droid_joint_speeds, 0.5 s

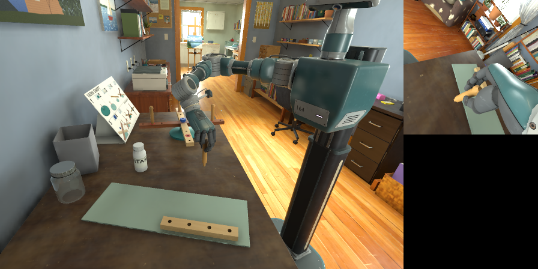R joints 90 59 -98 108 124 -62 -68, 436 -115 944, 0 6 -100, -25 97 6, 10, tips 16 34 124, 23 58 125, 7 61 125, -10 43 56, -22 42 51. Torso joints 682. Base. Camera 712 452 1318, -37 -81 -46, -91 40 3

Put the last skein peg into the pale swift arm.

[-0.01, 0.48, 0.11, -0.15, 0.13, -0.46, -0.47, 1.00, 0.000, 0.000, 0.000, 0.000, 0.000, 0.000, 0.000, 0.000, 0.000, 0.000, 0.000, 0.000, 0.000, 0.000, 0.000, 0.001, 0.000, 0.000, 0.000]
